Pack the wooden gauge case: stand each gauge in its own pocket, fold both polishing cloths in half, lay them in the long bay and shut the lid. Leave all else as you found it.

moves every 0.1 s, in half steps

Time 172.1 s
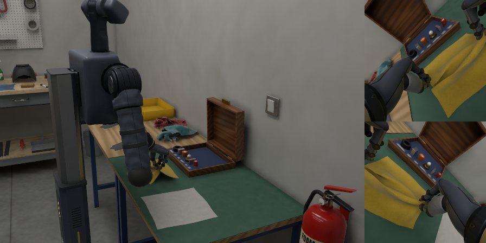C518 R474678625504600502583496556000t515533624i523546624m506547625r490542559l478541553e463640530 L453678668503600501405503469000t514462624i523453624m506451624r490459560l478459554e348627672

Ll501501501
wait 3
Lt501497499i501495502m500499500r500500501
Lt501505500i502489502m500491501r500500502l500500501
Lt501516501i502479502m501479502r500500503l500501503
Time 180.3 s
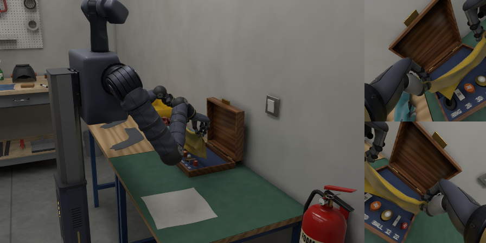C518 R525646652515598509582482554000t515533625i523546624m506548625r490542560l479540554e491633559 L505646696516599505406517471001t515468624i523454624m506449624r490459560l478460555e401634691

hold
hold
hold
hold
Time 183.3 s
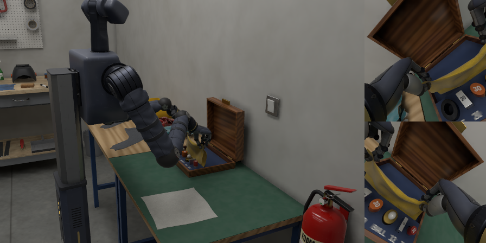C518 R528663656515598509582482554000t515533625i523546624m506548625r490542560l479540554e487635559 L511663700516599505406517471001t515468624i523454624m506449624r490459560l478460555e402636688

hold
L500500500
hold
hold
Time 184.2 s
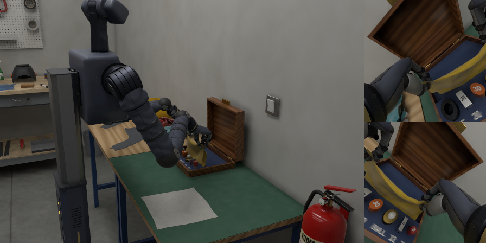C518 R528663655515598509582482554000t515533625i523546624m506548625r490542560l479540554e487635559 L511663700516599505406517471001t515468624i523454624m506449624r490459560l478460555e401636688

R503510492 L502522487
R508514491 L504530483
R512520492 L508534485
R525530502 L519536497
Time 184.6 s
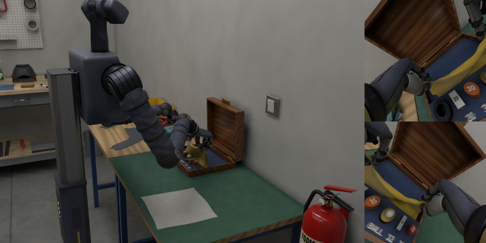C518 R529666654515598509582482554000t515533625i523546624m506548625r490542560l479540554e487635557 L512669697516599505406517471001t515468624i523454624m506449624r490459560l478460555e402637685

R537540512 L528536510
R544544520 L534536518
R545546522 L536538517
R545546522 L536536517
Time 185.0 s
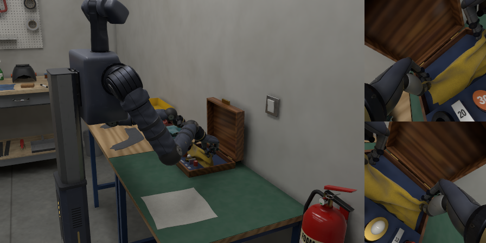C518 R540677658515599509582483554000t515533625i523546624m506548625r490542560l479540554e489634561 L520678701516599505406517471001t515468624i523454624m506449624r490459560l478460555e408637684

R544546520 L534534515
R544546517 L536534517
R543542519 L534532515
R534532515 L527526513
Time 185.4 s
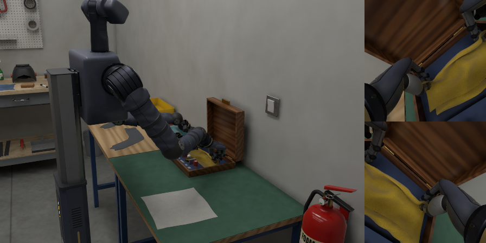C518 R549686662515599509582483554000t515533625i523546624m506548625r490542560l479540554e491631569 L527685704516599505406517471001t515468624i523454624m506449624r490459560l478460555e416635684

R522520510 L519520510
R511508504 L510510505
hold
L500498500
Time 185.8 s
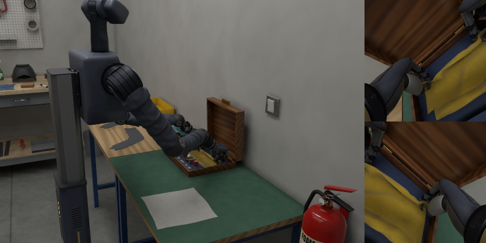C518 R551688663515598509582482554000t515533625i523546624m506548625r490542560l479540554e492630572 L529687705516599505406517471001t515468624i523454624m506449624r490459560l478460555e420634684

hold
hold
hold
R492490497 L493490498
R481476493e501504480 L485476495
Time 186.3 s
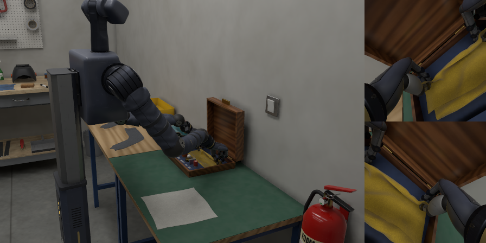C518 R550687663515598509582482554000t515533625i523546624m506548625r490542560l479540554e492630572 L529687705516599505406517471001t515468624i523454624m506449624r490459560l478460555e419634684

R470460489e501506470 L474460491
R463448488 L465452491
R458444486 L464446489
R460444485 L464446489
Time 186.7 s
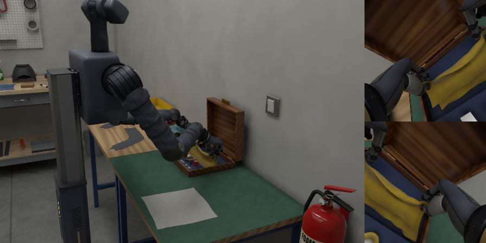C518 R543677660515598509582482554000t515533625i523546624m506548625r490542560l479540554e491632565 L522677703517598505406518471001t515468624i523454624m506449624r490459560l478460555e411635685

R461444489 L464446489
R464442489 L467444492
R465440491 L467440492
R465438491 L468438494
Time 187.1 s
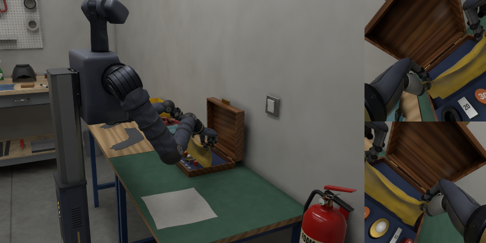C518 R535664658515598510582482554000t515533625i523546624m506548625r490542560l479540554e490633561 L514664701517598505406518471001t515468624i523454624m506449624r490459560l478460555e405636688

R468438491e507496496 L469438492e482492521
R471440491 L471440494
R476452494 L478450496
R483466496 L485466498
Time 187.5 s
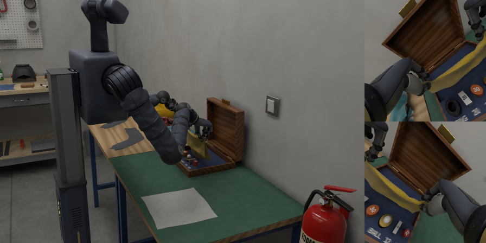C518 R528652656515598510582482554000t515533625i523546624m506548625r490542560l479540554e491633561 L508652700517598505406518471001t515468624i523454624m506449624r490459560l478460555e401634691

R490482498 L493482498
R497494500
hold
L500500500
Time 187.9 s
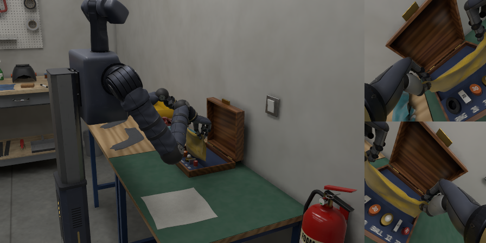C518 R527650656515598509582482554000t515533625i523546624m506548625r490542560l479540554e491633561 L507650700517598505406517471001t515468624i523454624m506449624r490459560l478460555e401634692

hold
hold
hold
hold
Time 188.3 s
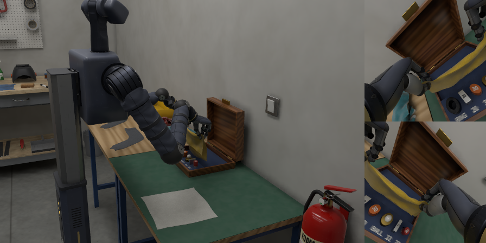C518 R527650656515598509582482554000t515533625i523546624m506548625r490542560l479540554e491633562 L507650700516599505406517471001t515468624i523454624m506449624r490459560l478460555e401634692

hold
hold
hold
hold
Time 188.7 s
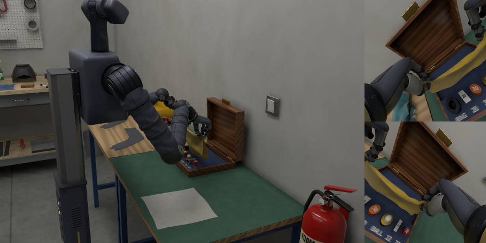C518 R527650656515598509582482554000t515533625i523546624m506548625r490542560l479540554e491633562 L507650700516599505406517471001t515468624i523454624m506449624r490459560l478460555e401634692

hold
hold
hold
hold
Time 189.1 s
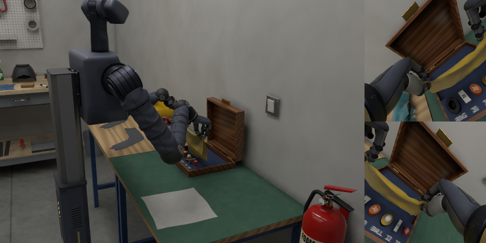C518 R527650656515598509582482554000t515533625i523546624m506548625r490542560l479540554e491633562 L507650700516599505406517471001t515468624i523454624m506449624r490459560l478460555e401634692

hold
hold
hold
hold
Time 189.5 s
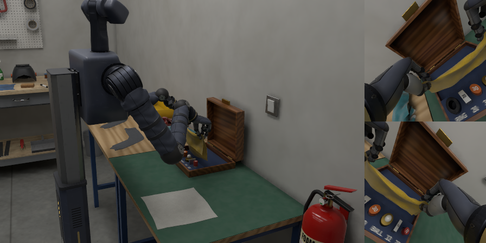C518 R527650656515598509582482554000t515533625i523546624m506548625r490542560l479540554e491633562 L507650700516599505406517471001t515468624i523454624m506449624r490459560l478460555e401634692

hold
hold
hold
hold
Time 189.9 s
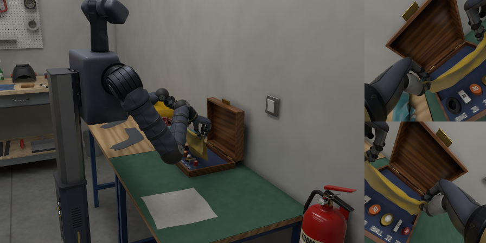C518 R527650656515598509582482554000t515533625i523546624m506548625r490542560l479540554e491633562 L507650700516599505406517471001t515468624i523454624m506449624r490459560l478460555e401634692

hold
hold
R496508498 L492508497
R490518498 L486518496
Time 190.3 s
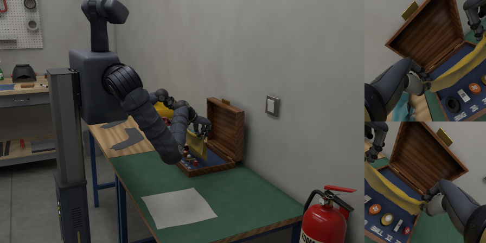C518 R527651656515598509582482554000t515533625i523546624m506548625r490542560l479540554e491633561 L506651699516599505406517471001t515468624i523454624m506449624r490459560l478460555e400634692

R489526496 L490526498
R492528499 L501528502
R500528503 L518526508
R507528505 L530526513
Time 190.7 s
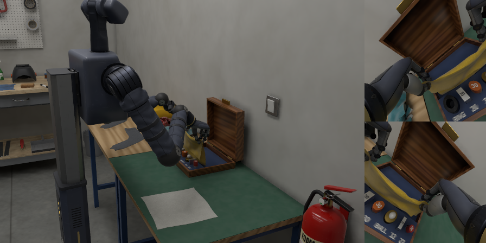C518 R526657656515598509582482554000t515533625i523546624m506548625r490542560l479540554e488634560 L508657700516599505406517471001t515468624i523454624m506449624r490459560l478460555e399635691

R510528505 L537524515
R511526504 L536524514
R513526502 L525526507
R517526501 L514530498
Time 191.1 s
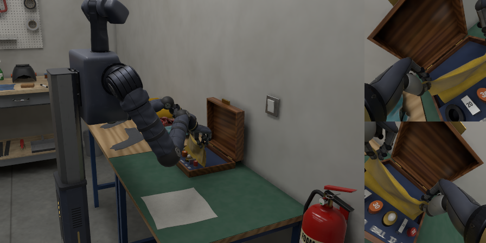C518 R529663657515598509582483554000t515533625i523546624m506548625r490542560l479540554e488635560 L514663703516599505406517471001t515468624i523454624m506449624r490459560l478460555e405634690

R519522497 L506528492
R519516497 L499524490
R511510498 L496514493
hold
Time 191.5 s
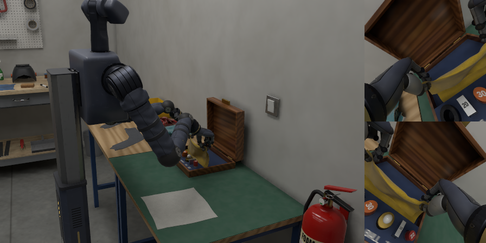C518 R532666656515598509582482554000t515533625i523546624m506548625r490542560l479540554e488634560 L515667701516599505406517471001t515468624i523454624m506449624r490459560l478460555e405636688

L500500500
hold
L500500500
hold
R500500497 L496502495
R502502496 L488504489
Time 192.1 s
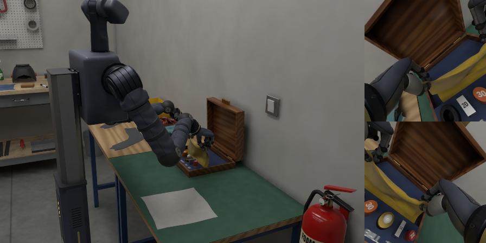C518 R532666656515598509582482554000t515533625i523546624m506548625r490542560l479540554e488634559 L514667701516599505406517471001t515468624i523454624m506449624r490459560l478460555e404636688

R502506493e506498492 L483510483
R503508492 L483516480
R509514495 L487524482
R517524501 L502530493
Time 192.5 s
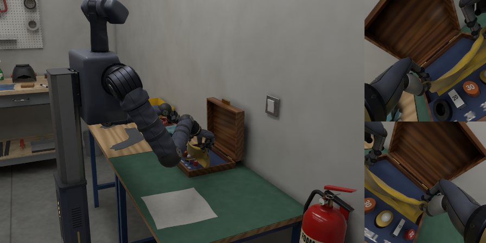C518 R533668655515598509582482554000t515533625i523546624m506548625r490542560l479540554e489634558 L511670697517598505406517471001t515468624i523454624m506449624r490459560l478460555e401637685

R526534509 L517536504
R534540515 L529536512
R537544515 L533536516
R537546515 L533532516
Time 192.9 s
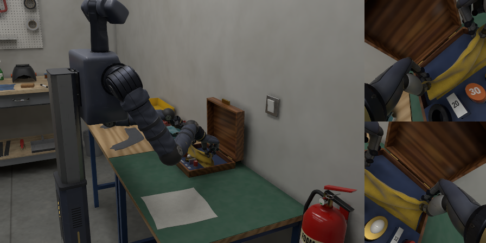C518 R539676657515598509582483554000t515533625i523546624m506548625r490542560l479540554e490633561 L516678699516599505406517471001t515468624i523454624m506449624r490459560l478460555e406637684

R537544515 L532532515
R537542515 L532532515
R533538514 L530530516
R525528510 L526524512
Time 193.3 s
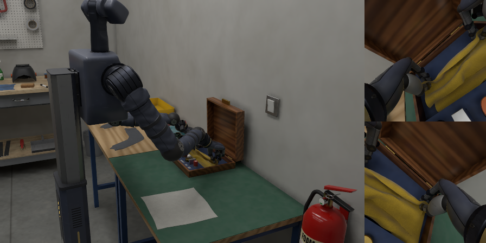C518 R546685660515598509582483554000t515533625i523546624m506548625r490542560l479540554e491632568 L522684702516599505406517471001t515468624i523454624m506449624r490459560l478460555e413636684

R517516507 L517516507
L507508502
R500500500
hold
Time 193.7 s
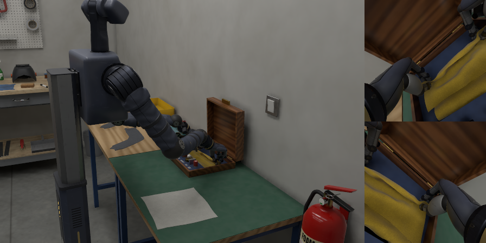C518 R549688662515598509582482554000t515533625i523546624m506548625r490542560l479540554e492631570 L525687704516599505406517471001t515468624i523454624m506449624r490459560l478460555e416635684

hold
Li500501500
Rt500504499i501502501m501502500r500499501l500500501 Lt500499500i500497501m500497501r500500501l501500501
Rt500500499i501510501m501510500r500500502l500500503 Lt500501500i501489502m500492501r500501503l501501502
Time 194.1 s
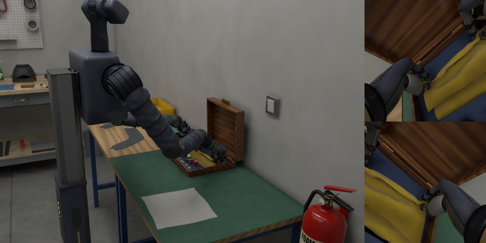C518 R549688662515598509582482554000t515533625i523547624m506548625r490541560l479540555e492631570 L525687704516599505406517471001t515467624i524453625m506449624r490459560l479460555e416635684

R500500500t500497500i500514501m500515500r500500502l500500503 Lt500503501i500485501m500488501r500502504l500501504
Rt500495500i500516500m500514500r500500502l500500503 Li501483501m500490500l500501504
Rr500500502 Li500492498r500500502l500500502
Ri500505500m500503500r500500502 Lt500501500i500494499r500500502l500500501
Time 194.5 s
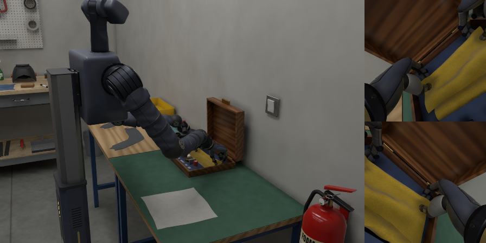C518 R549688662515598509582482554018t515530624i524563625m506564625r490541563l478540558e492631570 L525687704516599505406517471017t515470625i524438625m506437625r491460565l479461559e416635684

Rr500500502l501500501 Li500497500
L500498500
R510494505l501499501 L510494505
R521488508r500499501 L519488510
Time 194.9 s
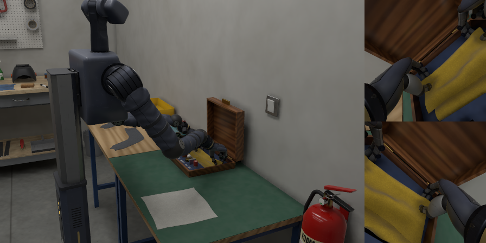C518 R550688662515598509582482554020t515529624i524564625m506564625r490541565l479540559e492630571 L526687704516599505406517471019t515470625i524436625m506436625r491460566l478461559e416635684

R527480513 L526480512
R527474513 L527474513
R518458508e521484503 L518458508
R503444500e518490487 L504444502
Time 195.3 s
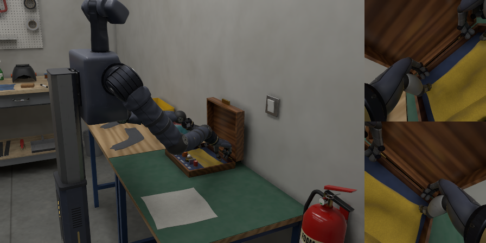C518 R555682664515598509582482554020t515529624i524564625m506564625r490540566l479539560e496627573 L531681706516599505406517471019t515470625i524436625m506436625r491460566l478461559e421632686

R490446495e511496482 L492446497
R484456490t500496500i500504500m500504500 L485456492t500503500i500497500m500497500
R474448480t500490500i500510500m500510500 L476448481t500510500i500490500m500490500
R466436464 L467436468t500510500
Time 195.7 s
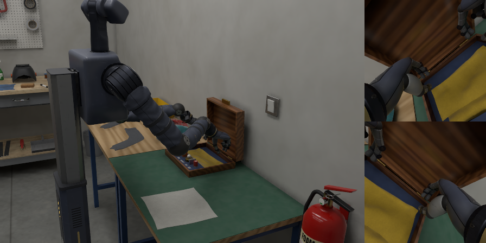C518 R552670662515598509582482554028t515525624i524568625m506569625r490540566l479539560e497627568 L528670704517598505406517471026t515474625i524432625m506432625r491460566l478461559e418633687

R459452435500502503500 L463452439
R459482408 L463480412500502503500
R462502395498502504500 L466500397498502504500
R465510393e482506397 L469508397498502504500
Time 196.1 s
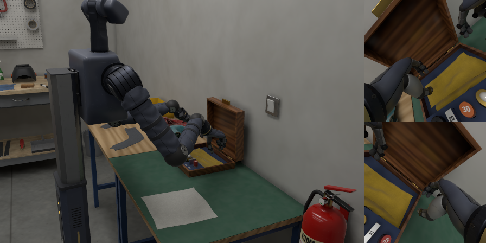C518 R543664645514599509583483553040t515519624i524574625m506574625r490540566l479539560e494631550 L520664688516599505405516472040t515481625i524426625m506426625r491460566l478461559e411637681

R466512394497502503500e480500395 L470512399498502504500e480520459
R463512397497502503500e476494396 L470512399500502503500e483512478
R463512397498502504500e473486396 L470510399500502503500e486506491
R465510396498502504500e470476396 L469510400498502504500e492504491
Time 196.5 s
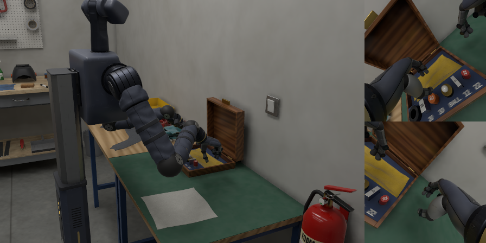C518 R537666625513599508584485552040t515519624i524574625m506574625r490540566l479539560e489630527 L515666668514599504405514473040t515481625i524426625m506426625r491460566l478461559e408640675

R465510396e470468396 L467510399498502504500e495504486
R465510396497502503500e470458399 L469512397500502503500e500506482
R463512397497502503500e470448402 L470512399500502503500e499510466
R463510397497502503500 L469510400498502504500
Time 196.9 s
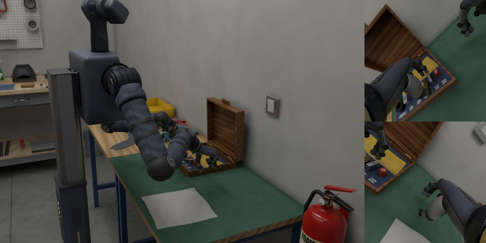C518 R529668603511599506585487551040t515519624i524574625m506574625r490540566l479539560e483621505 L508668647512599504404512474040t515481625i524426625m506426625r491460566l478461559e407642670

R465510396498502504500 L467508399498502504500
R465510396498502504500 L469510397
R463510397 L470510399500502503500
R463510397497502503500 L469510400498504504500
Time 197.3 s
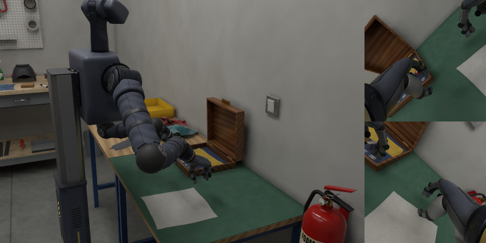C518 R520671577509599505586490550040t515519624i524574625m506574625r490540566l479539560e477603486 L500671622509600503404510475040t515481625i524426625m506426625r491460566l478461559e405644657

R463510397e501386446 L469510400e498502446
R465510396497502503500e525374462 L469510400500502503500e518498466
R463512397497502503500e559364488 L470510399500502503500e539492484
R464514401498502504500e585374519 L470514402498502504500e552490489
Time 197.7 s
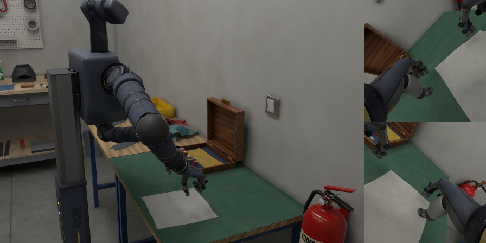C518 R512673555508600503587492549040t515519624i524574625m506574625r490540566l479539560e482576478 L493673600508600502403508477040t515481625i524426625m506426625r491460566l478461559e409643649

R465528414 L470530417e550490496
R464546431500502503500 L470546436e544490502
R473546454e474526488 L474548461e524494503
R480538480 L483538483
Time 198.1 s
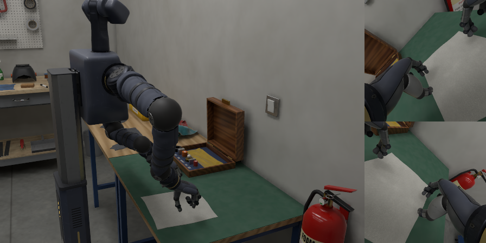C518 R506680541506600503587494549040t515519624i524574625m506574625r490540566l479539560e487569480 L488680586506600502403507477040t515481625i524426625m506426625r491460566l478461559e418642648

R492522497 L490522498
hold
R501502502
hold
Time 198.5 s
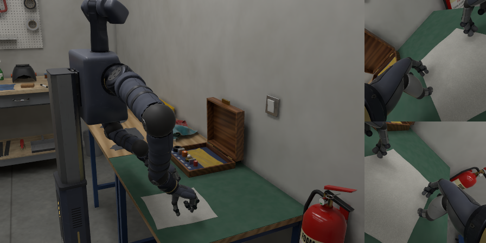C518 R504684539506600503587493549040t515519624i524574625m506574625r490540566l479539560e484572479 L486684585506600501403506477040t515481625i524426625m506426625r491460566l478461559e417642648

hold
Le525492513
L500500500e549484526
Le559478531
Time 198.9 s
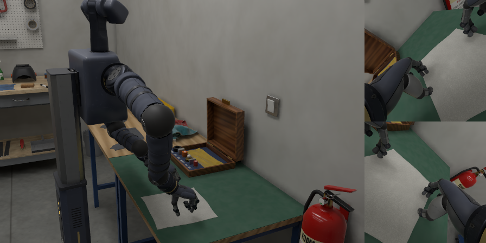C518 R504684539506600503587493549040t515519624i524574625m506574625r490540566l479539560e484573479 L486684585506600501403507477040t515481625i524426625m506426625r491460566l478461559e422640651

Le561476527
Le561472524
R499502498 L499502498e550476518
R499512498 L499510498e525486507
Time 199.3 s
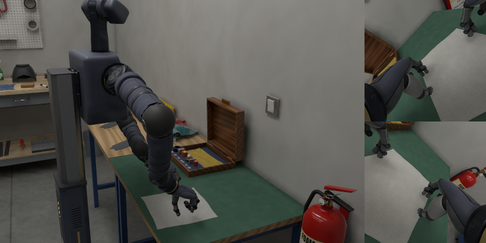C518 R504684539506600503587493549040t515519624i524574625m506574625r490540566l479539560e484573478 L486684585506600501403507477040t515481625i524426625m506426625r491460566l478461559e434635656

R497522500 L499520498
R497526500 L499526498
R500526500 L499528498
R500522500 L497524500
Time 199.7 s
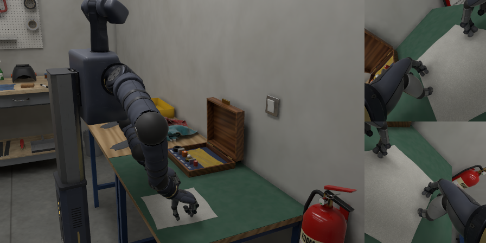C518 R504689539506600503587493549040t515519624i524574625m506574625r490540566l479539560e479579477 L486689585506600502403506477040t515481625i524426625m506426625r491460566l478461559e433635655

R501516502 L501516502
R507508502 L507506505
R515506505 L515504508e492506497
R528506508 L528506510e489508496
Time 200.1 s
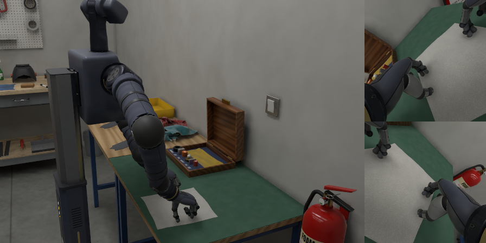C518 R505691540505600503587494549043t514516624i524574625m506574625r490540566l479539560e477581477 L487691585506600501403506477043t515484625i524426625m506426625r491460566l478461559e432635655

R537506512t501504500 L536506514t500496499
R543506513t501509500 L540506518t500492499
R544506514t500514500 L541506520t500490499
R540506513t500518499 L536504517t500490499
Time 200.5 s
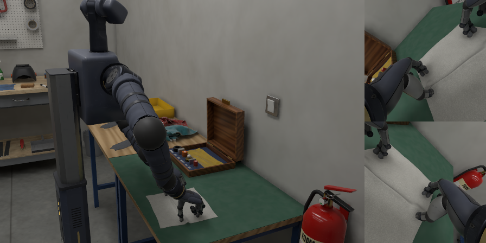C518 R510691542504600503587495549051t515508625i524574625m506574625r490540566l479539560e479582478 L493691587505600501403505477046t515487624i524426625m506426625r491460566l478461559e433635655

R532506509t500521499 L527504513t500489499
R521506506t500522498
R510506502t500519498 Lt500493500
R506506500t501515498 L504504502
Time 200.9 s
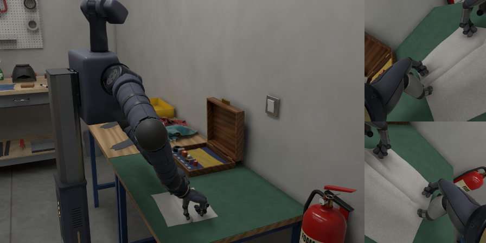C518 R514691543504600503587495549042t515518625i524574625m506574625r490540566l479539560e479583479 L497691589506600501403506477038t515479624i524426625m506426625r491460566l478461559e434635655

Rt501511498 Lt500496500
Rt501506499 Lt500497500
Rt501502499
Rt500498500
